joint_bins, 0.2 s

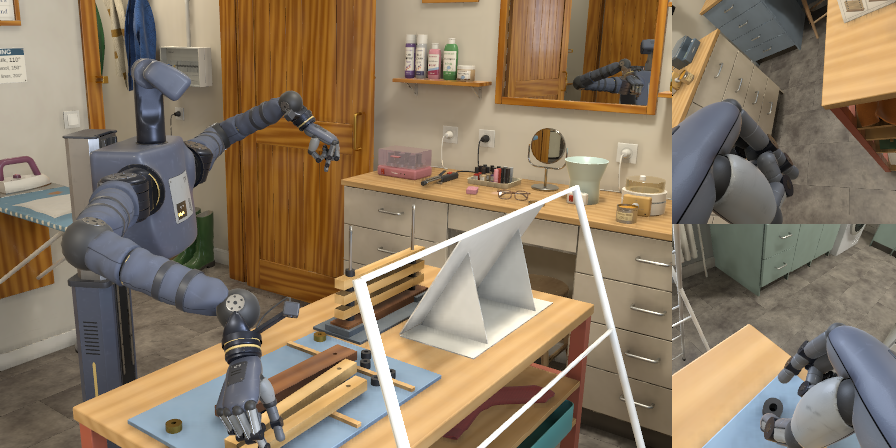R joints 89 80 -106 71 50 -57 118, 521 -734 60, 44 -7 -90, -15 -99 0, 19, tips 15 23 124, 15 71 126, 6 43 74, -10 40 66, -21 39 59. L joints 71 97 -44 119 91 -77 23, 423 430 273, 3 0 -100, -100 3 -3, 0, tips 21 -44 80, 17 -47 124, 6 -44 74, -10 -40 66, -22 -39 60. Torso joints 677. Base. Camera 760 -1720 687, -14 96 -26, 99 14 0

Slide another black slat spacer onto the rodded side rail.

122 126 127 125 127 133 133 51 128 128 128 128 128 128 128 128 128 128 128 128 128 128 128 128 128 128 128 128 128 128 0 128 128 128 128 128 128 128 128 128 128 128 128 128 128 128 128 128 128 128
